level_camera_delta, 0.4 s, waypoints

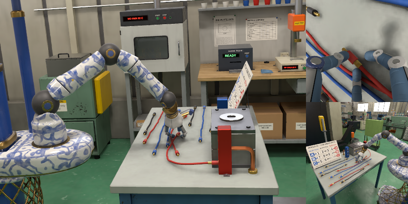R 80 663 1872, 18 83 53, -26 55 -79, 34, tips 0 -25 146, 21 12 146, -22 12 146. Base. Camera 1525, -2 26 97, 100 6 0

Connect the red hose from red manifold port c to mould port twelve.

R497502502500500500519t500491500i508505500m490507500 B500500500
